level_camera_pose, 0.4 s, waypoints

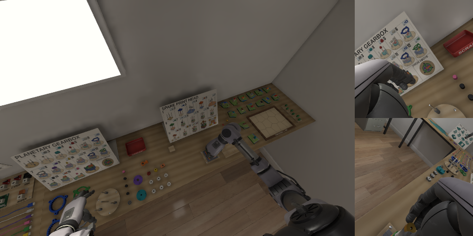R 221 804 229, 0 100 0, -78 0 -62, 12, tips 15 33 124, 22 61 125, 5 59 125, -11 40 66, -27 37 59. L -380 690 -34, 0 100 0, 47 0 -88, 96, tips 15 12 123, 26 -105 124, 5 -106 125, -16 -106 122, -40 -102 103. Base. Head -28 58. Camera 910, 0 85 53, 100 0 0
R555701307500600500422500438012t500500500i500500500m500500500r500500500l500500500 L405673242500600500547500412096t500500500i500500500m500500500r500500500l500500500 B500500500 E500500

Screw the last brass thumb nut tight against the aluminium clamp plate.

R555701307501600500403501476000t501509498i500495498m500495498r500500495l500500496
